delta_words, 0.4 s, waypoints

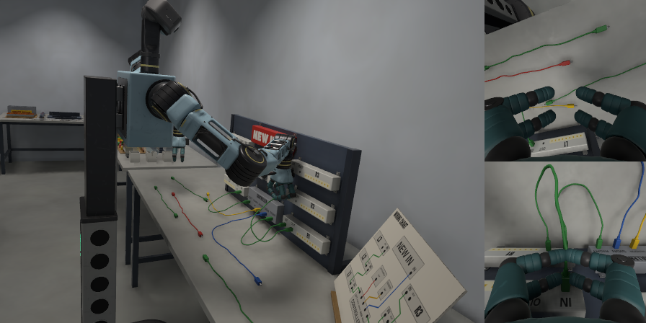R 178 419 1216, 4 100 2, -45 0 89, 0, tips 19 -4 107, 19 6 108, -19 11 107, -19 -11 108. L -278 417 1665, 3 100 0, -15 1 99, 24, tips 19 20 109, 19 -20 109, -19 -20 109, -19 20 109. Base. Camera 589, 2 22 97, 100 -9 0

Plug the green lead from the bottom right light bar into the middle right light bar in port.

R right 1 tipaway 0 open 19t500484502i500514501m500508502r500491502 L right 0 tipaway 0 close 1t500500500i500499500m500499500r500500500 B500500500
